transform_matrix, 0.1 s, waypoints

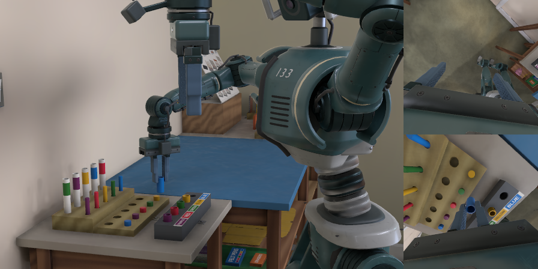R 363 -412 99, 1 0 -100, -92 -39 -1, 21. L 358 402 436, 0 0 -100, 0 -100 0, 110. Base. Camera 451 1312 563, -12 -97 -19, -99 12 -1
right matrix: 0.388 -0.922 0.005 0.363 -0.922 -0.388 0.001 -0.412 0.001 -0.005 -1.000 0.099; gripper: 0.021
left matrix: 1.000 0.000 0.000 0.358 0.000 -1.000 -0.001 0.402 0.000 0.001 -1.000 0.436; gripper: 0.110
base: 0.000 0.000 0.000

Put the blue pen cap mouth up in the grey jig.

right matrix: 0.385 -0.923 0.007 0.283 -0.923 -0.385 0.002 -0.425 0.001 -0.007 -1.000 0.098; gripper: 0.012
left matrix: 1.000 0.000 0.000 0.358 0.000 -1.000 0.000 0.402 0.000 0.000 -1.000 0.436
base: 0.000 0.000 0.001
